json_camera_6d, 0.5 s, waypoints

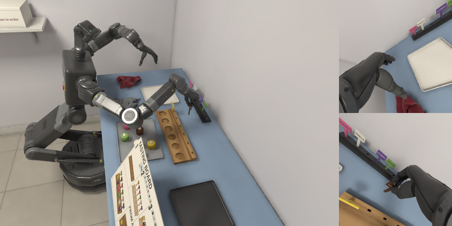R 125 -52 1320, -4 75 66, 94 -21 29, 0, tips 15 40 124, 24 55 125, 6 52 125, -10 43 56, -22 42 51. L -149 -349 1526, -7 75 66, -91 21 -35, 96, tips 15 12 123, 21 -106 124, 4 -106 125, -13 -107 122, -28 -104 102. Base. Camera 1770, 7 -75 -66
{"right": {"position": [0.125, -0.052, 1.320], "rotation": [-0.352, -0.630, 0.692, 0.935, -0.208, 0.286], "gripper": 0.000, "thumb": [0.015, 0.040, 0.124], "index": [0.024, 0.055, 0.125], "middle": [0.006, 0.052, 0.125], "ring": [-0.010, 0.043, 0.056], "little": [-0.022, 0.042, 0.051]}, "left": {"position": [-0.149, -0.349, 1.526], "rotation": [0.398, 0.625, -0.672, -0.914, 0.211, -0.346], "gripper": 0.096, "thumb": [0.015, 0.012, 0.123], "index": [0.021, -0.106, 0.124], "middle": [0.004, -0.106, 0.125], "ring": [-0.013, -0.107, 0.122], "little": [-0.028, -0.104, 0.102]}, "base": [0.000, 0.000, 0.000]}

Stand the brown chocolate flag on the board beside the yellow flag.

{"right": {"position": [0.058, -0.048, 1.308], "rotation": [-0.406, -0.619, 0.672, 0.913, -0.252, 0.319], "gripper": 0.000, "thumb": [0.015, 0.058, 0.117], "index": [0.022, 0.046, 0.121], "middle": [0.005, 0.042, 0.120], "ring": [-0.011, 0.042, 0.057], "little": [-0.022, 0.042, 0.051]}, "left": {"position": [-0.149, -0.349, 1.526], "rotation": [0.398, 0.625, -0.671, -0.914, 0.212, -0.345], "gripper": 0.096, "thumb": [0.015, 0.012, 0.123], "index": [0.021, -0.106, 0.124], "middle": [0.004, -0.106, 0.125], "ring": [-0.013, -0.107, 0.122], "little": [-0.028, -0.104, 0.102]}, "base": [0.000, 0.000, 0.000]}
